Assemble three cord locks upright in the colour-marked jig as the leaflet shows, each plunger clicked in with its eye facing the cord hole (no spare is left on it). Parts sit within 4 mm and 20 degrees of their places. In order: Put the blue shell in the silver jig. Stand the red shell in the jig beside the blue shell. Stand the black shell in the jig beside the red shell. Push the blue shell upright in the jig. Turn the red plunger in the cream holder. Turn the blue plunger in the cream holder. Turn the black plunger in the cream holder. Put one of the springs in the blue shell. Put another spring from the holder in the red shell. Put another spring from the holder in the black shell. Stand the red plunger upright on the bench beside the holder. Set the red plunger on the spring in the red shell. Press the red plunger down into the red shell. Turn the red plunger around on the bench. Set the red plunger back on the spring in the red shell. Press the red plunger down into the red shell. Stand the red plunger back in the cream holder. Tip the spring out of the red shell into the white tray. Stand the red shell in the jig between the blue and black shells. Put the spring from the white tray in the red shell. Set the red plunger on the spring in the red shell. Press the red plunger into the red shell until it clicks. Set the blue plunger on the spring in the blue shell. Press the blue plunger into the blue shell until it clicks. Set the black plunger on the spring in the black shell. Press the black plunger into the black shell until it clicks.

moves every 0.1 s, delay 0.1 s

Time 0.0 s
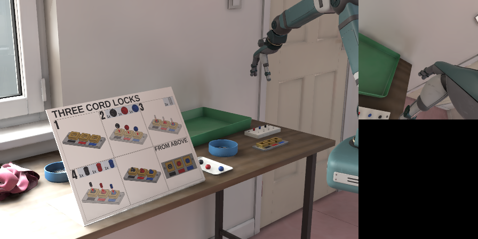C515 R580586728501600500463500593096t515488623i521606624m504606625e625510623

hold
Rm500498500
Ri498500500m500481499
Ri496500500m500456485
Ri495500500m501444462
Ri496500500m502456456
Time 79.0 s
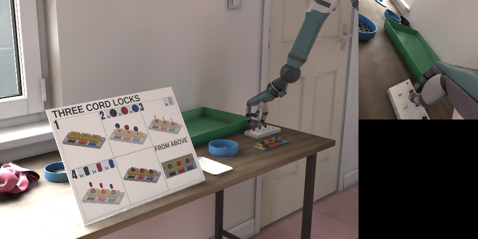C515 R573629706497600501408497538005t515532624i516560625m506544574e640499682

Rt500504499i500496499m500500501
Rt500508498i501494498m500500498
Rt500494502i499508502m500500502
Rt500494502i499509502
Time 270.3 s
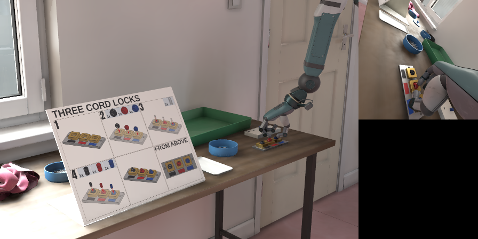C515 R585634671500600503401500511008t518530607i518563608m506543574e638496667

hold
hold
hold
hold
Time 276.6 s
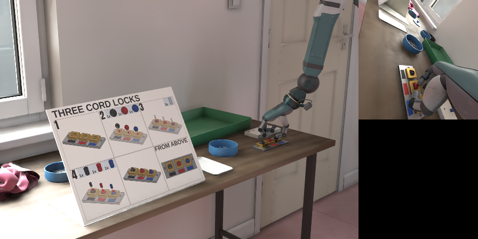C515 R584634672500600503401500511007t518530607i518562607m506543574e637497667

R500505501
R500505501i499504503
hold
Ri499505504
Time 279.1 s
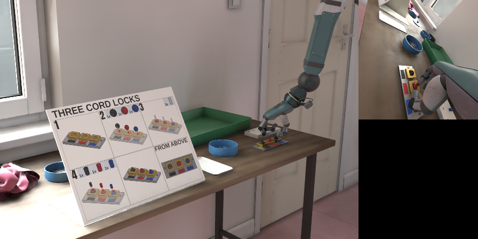C515 R585632672501600503401500511009t518530607i517566609m506543574e639495667

R500499500
hold
hold
hold
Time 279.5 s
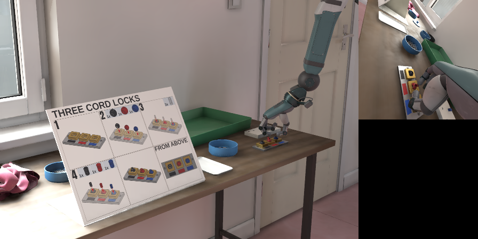C515 R585632672501600503401500511008t518530607i518564608m506543574e639495667

R498500500
R495500499501499500500
R493501499
R493502499
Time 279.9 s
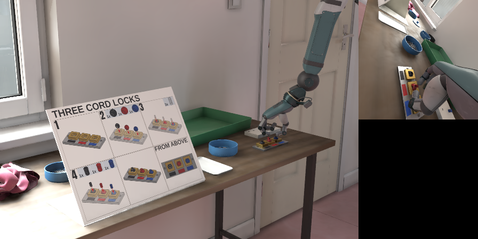C515 R583632671501600503401500510008t518530607i518564608m506543574e639495666

R494504500500500501500
R496505500
R498505500500500500500
R500505500
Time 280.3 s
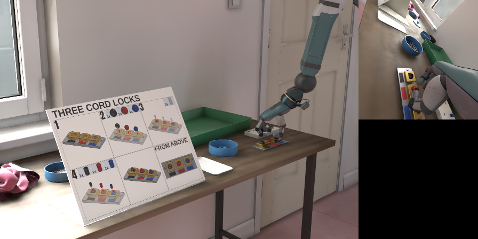C515 R581634671500600503400500510008t518530607i518564608m506543574e637497667

R500504500
hold
R500501500
hold
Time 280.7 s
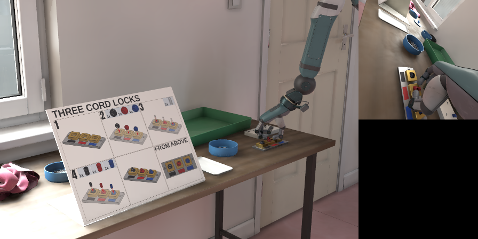C515 R581635671500600503400500510008t518530607i518564608m506543574e636498667

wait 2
R501500501
R501500502
R501500502
R501500502
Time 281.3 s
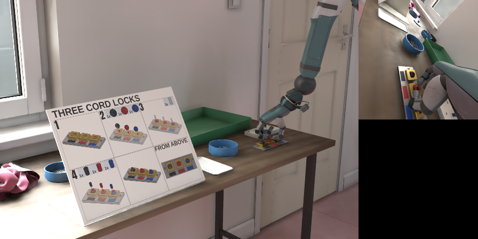C515 R582635672500600504401500510008t518530607i518564608m506543574e636498667

R501500502
R501499502500501500500
R502499502
hold
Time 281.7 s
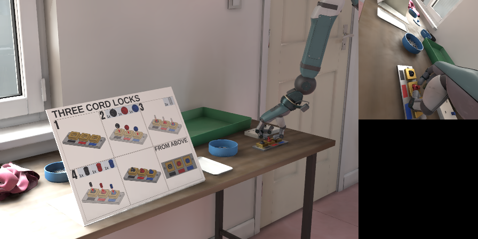C515 R582635673500600503401500511008t518530607i518564608m506543574e636498667

R501500501
R501500501
R501500501
hold
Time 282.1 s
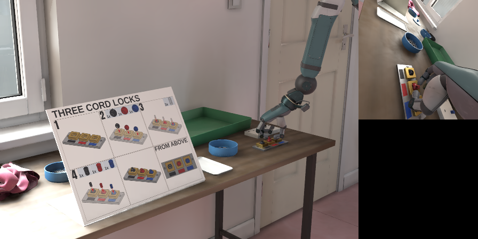C515 R583635673500600504401500511008t518530607i518564608m506543574e636498668

hold
hold
R499500500
R498500500501499500500
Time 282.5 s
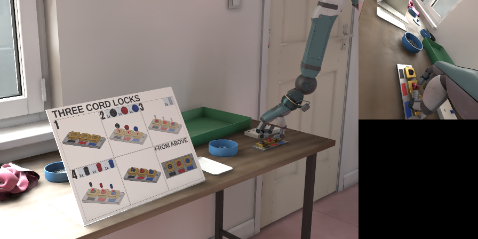C515 R583635673500600504401500511008t518530607i518564608m506543574e636498668

R497500501505493501500
R496501501510487502500
R496502501513483503500
R497502501513484503500
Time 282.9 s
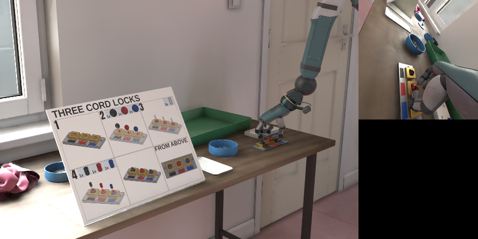C515 R581636674496599516400497495008t518530607i518564608m506543574e635499667

R498502501508490501500
hold
R500500500
hold
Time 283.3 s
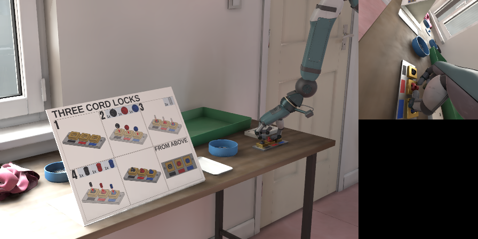C515 R580636674494597523401497486008t518530607i518564608m506543574e635500667

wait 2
R499500499503496501500t500503500i501495500
R499500499506493502500
R499500499505494501500t500503500i500495500
Rt500503500i500495500
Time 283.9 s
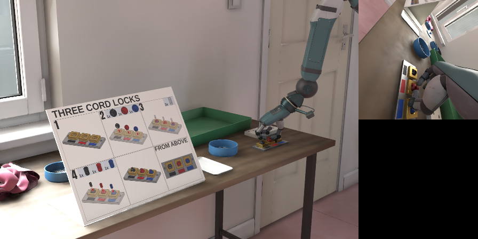C515 R580636674490596527402496479004t518532607i519560608m506543574e634500666

Rt500498500i500495500
R500500500i501495500
Ri501494499
Rt500502499i500499499m500500499
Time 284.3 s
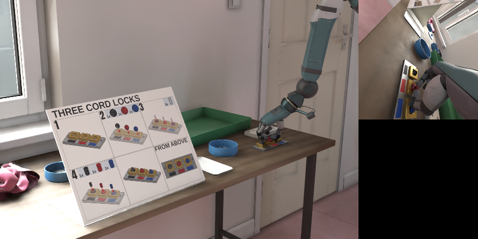C515 R580636674490596528402497478003t518531607i519555608m506543574e634500666

Rm500500498
Ri500500499m500500497
Ri500499499
Rm500500498
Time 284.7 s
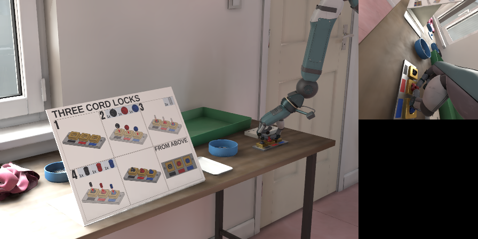C515 R580636674490596528402497478001t517533606i519555608m507543572e634500666

R500499500
hold
R500499501
R500498501
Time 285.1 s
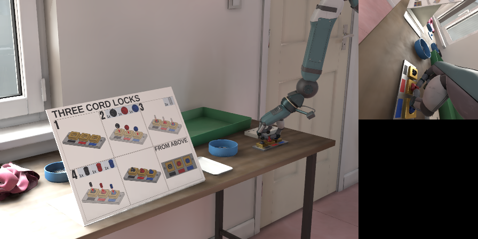C515 R580636674490596528402497478001t517533606i519554607m507543571e635500666

hold
R500499501
R500499501
hold
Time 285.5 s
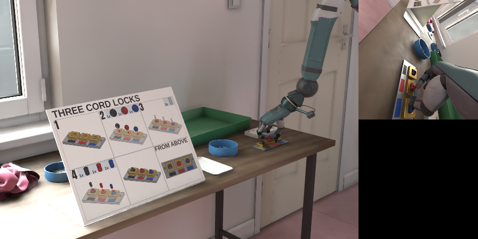C515 R580635674490596528402497478000t517533606i519554607m507543571e635499666

hold
hold
R500499500
R500498500
R501497501
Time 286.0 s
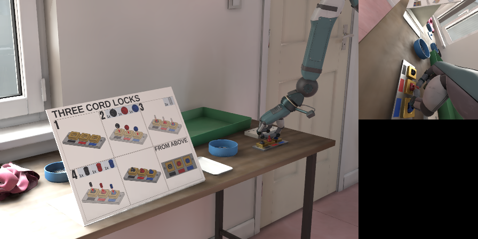C515 R580635675490596528402497478000t517533606i519554607m507543571e635499666

R500496501
R499492503501500501500
R498487507502499501500
R496483518506497503500
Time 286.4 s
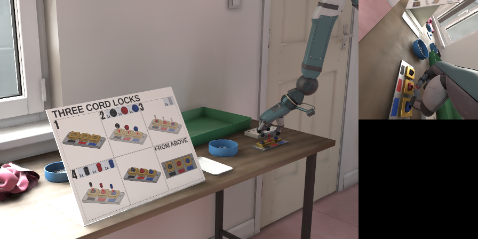C515 R580633675490595528402496478000t517533606i519554607m507543571e637498667

R493483529511496505500
R490487538514495506500
R489494543516495506500
R489503545518495505500
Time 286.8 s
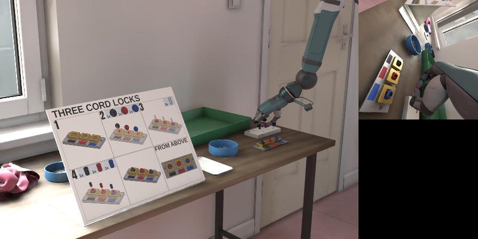C515 R576625689481588543404493471000t517533606i519554607m507543571e639496673

R490510543518495505500
R491515535516495504500
R493517527513496503500
R497516516508498502500
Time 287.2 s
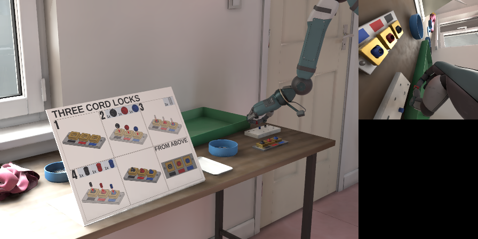C515 R571629704473576559407495464000t517533606i519554607m507543571e635503679

R499513507
R500507503501500501500
hold
hold
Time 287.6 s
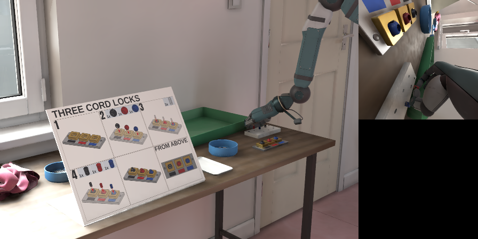C515 R570634709470571564408496462000t517533606i519554607m507543571e632509682

hold
R500501499
R501502499
R501503499
hold
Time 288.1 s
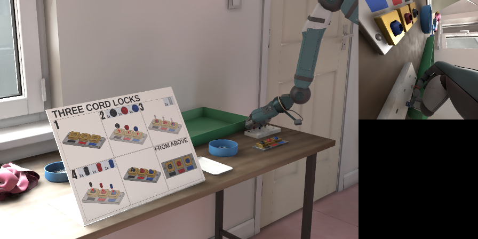C515 R570634708470571564408496461000t517533606i519554607m507543571e631510682

R500502500
R500502500
hold
R499501500
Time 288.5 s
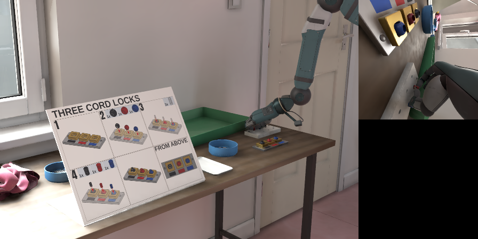C515 R570635708470571564408496461000t517533606i519554607m507543571e631511682

hold
hold
R500500501
hold
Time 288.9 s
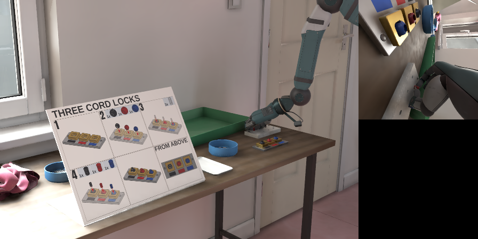C515 R570636708470571564408496461000t517533606i519554607m507543571e631511682

hold
hold
hold
R500501499
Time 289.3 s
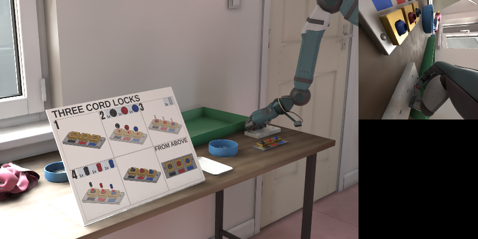C515 R570636709470571564408496462000t517533606i519554607m507543571e631511682

hold
R501500499500500499500
R501500499497502498500
R501500500492504497500
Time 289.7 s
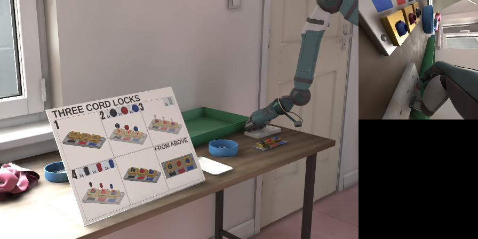C515 R570636708470571564408496461000t517534606i519554607m507543571e631511682

R500500500487508496500
R500500500484511495500
R500500501482514495500
R500500501481516496500
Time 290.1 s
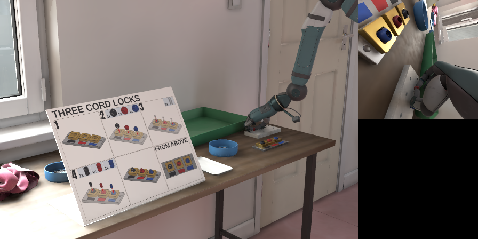C515 R571636708483584552403496475000t517534606i519554607m507543571e633507682

R500500501481517497500
R500500501482518499500
R500500501482520500500
R500500501483519501500t500501499i500499500
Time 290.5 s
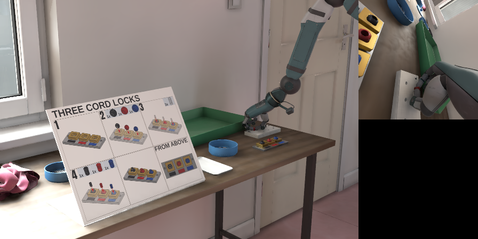C515 R572637707496596529400496502000t517534606i519554607m507543571e635506683

R500500501490512501500
hold
hold
R500500500498503501500
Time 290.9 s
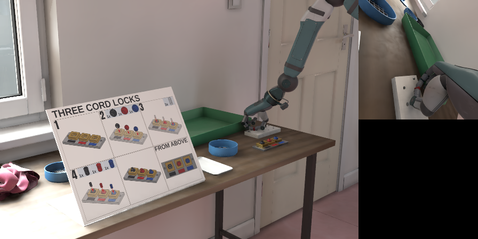C515 R572637707499599517402496517000t517534605i519554608m507543571e635505683

R500500500496505501500t500501500
R500500501495506501500
R500500501495507501500
hold
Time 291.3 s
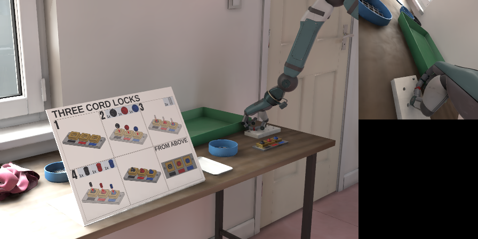C515 R572637707499599512403496523000t517534606i519554608m507543571e635505684

hold
hold
hold
Ri500499500
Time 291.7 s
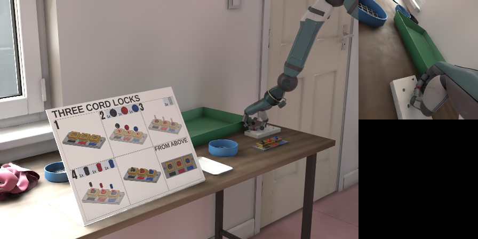C515 R572637707499600510404496527000t517535606i519554608m507543571e635505684

Rt500498500i500502500
Rt500495502i499505500
Rt500492502i499510500m500500501
Rt500494501i499509500m500500502
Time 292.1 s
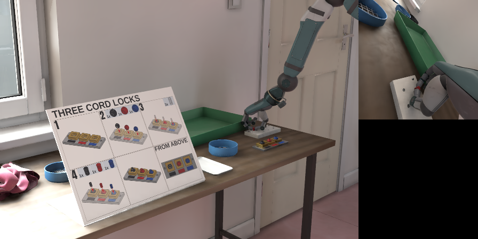C515 R572637707499600510404496527004t517532607i518557608m507543571e635505684

Rt500499499
Rt500501499i500502500m500500502
Rm500500502
Rt500501500
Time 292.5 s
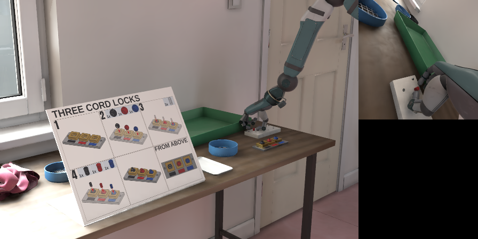C515 R572637707499600510404496527010t517529606i518565608m507543573e635505684

hold
R500499500
R500498500
R500497500
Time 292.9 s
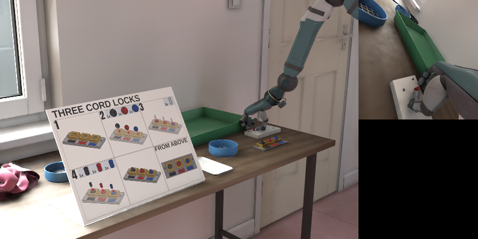C515 R572637707499600510404496527009t517530606i518565608m507543574e635505684

R500494500
R500490500502498500500
R500488500503496499500
R500490500505494499500
